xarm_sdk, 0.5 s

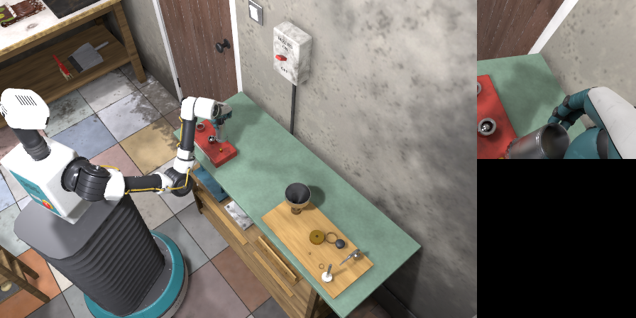R 553 -336 239, -1 0 -100, 99 15 -1, 38, tips 15 20 125, 24 74 125, 6 73 125, -10 43 56, -22 41 51. Base. Camera -329 -1024 1496, 48 34 -81, 49 -87 -7
arm.set_servo_cartesian([552.8, -335.8, 239.2, -179.6, 0.0, 98.5])
arm.set_gripper_position(339)
arm.move_thumb(15.2, 20.3, 124.5)
arm.move_index(24.3, 73.7, 125.2)
arm.move_middle(6.4, 73.3, 125.2)
arm.move_ring(-10.0, 43.1, 56.0)
arm.move_little(-21.7, 41.5, 51.2)
base.move(0.0, 0.0, 0.0)

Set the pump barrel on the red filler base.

arm.set_servo_cartesian([573.7, -257.2, 183.8, -179.7, -0.4, 111.6])
arm.set_gripper_position(207)
arm.move_thumb(17.0, 42.4, 119.4)
arm.move_index(22.8, 62.4, 122.8)
arm.move_middle(6.1, 62.9, 122.8)
arm.move_ring(-10.2, 43.4, 55.7)
arm.move_little(-21.0, 40.6, 52.0)
